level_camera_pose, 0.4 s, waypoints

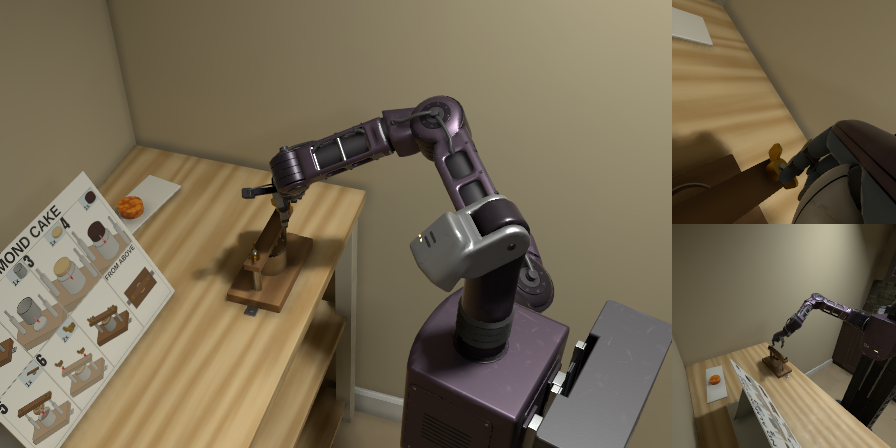R -108 1035 1182, 0 100 0, -14 0 99, 28, tips 12 11 105, 13 68 105, 6 36 62, -8 34 56, -18 33 50. Base. Camera 2042, 0 67 74, 100 1 0
R473759545500600500486500599028t500500500i500500500m500500500r500500500l500500500 B500500500

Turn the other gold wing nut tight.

R469763552500600500472500596028t500499500i500501500r500500499
